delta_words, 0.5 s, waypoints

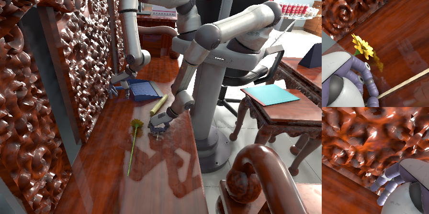R -198 539 873, -1 100 0, -99 -1 12, 56, tips 17 10 138, 26 94 140, 5 72 133, -14 76 131. L 17 684 753, 0 100 0, 100 0 3, 0, tips 17 -41 113, 23 -56 114, 6 -34 89, -11 -29 78. Camera 679, 3 57 82, 100 -5 0

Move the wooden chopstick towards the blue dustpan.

R open 15t500478498i502520498m500465465r503454457 L down 1t500500499i500502499r500500501
